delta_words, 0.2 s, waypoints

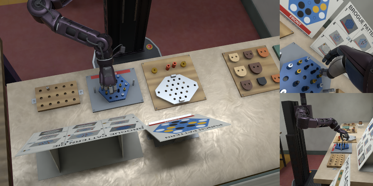R -28 1017 492, 2 100 -9, 22 -9 -97, 18, tips 13 24 104, 20 54 105, 6 55 105, -8 34 53, -18 32 49. Base. Camera 1908, 8 90 42, 100 -9 0

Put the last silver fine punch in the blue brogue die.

R left 60 up 1 away 4 cw 4 open 1t500499500i500501500m500501500r500500502l500500501 B500500500
